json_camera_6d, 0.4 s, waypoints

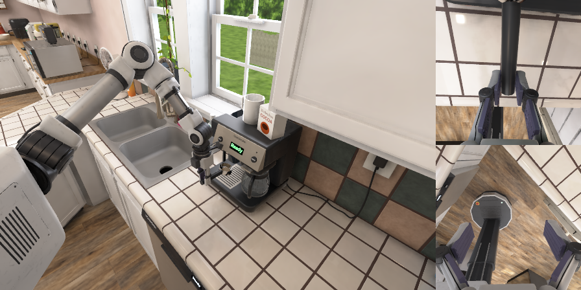R 18 348 180, -1 82 57, -5 57 -82, 96. L -53 141 924, 4 83 56, 70 38 -61, 20. Camera 786, 1 -82 -57
{"right": {"position": [0.018, 0.348, 0.180], "rotation": [0.999, 0.037, -0.033, -0.049, 0.568, -0.822], "gripper": 0.096}, "left": {"position": [-0.053, 0.141, 0.924], "rotation": [0.717, -0.412, 0.562, 0.696, 0.377, -0.611], "gripper": 0.020}}

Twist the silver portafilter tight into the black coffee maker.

{"right": {"position": [0.018, 0.348, 0.180], "rotation": [0.999, 0.037, -0.034, -0.049, 0.569, -0.821], "gripper": 0.096}, "left": {"position": [0.029, 0.093, 0.919], "rotation": [0.377, -0.635, 0.674, 0.917, 0.155, -0.367], "gripper": 0.000}}
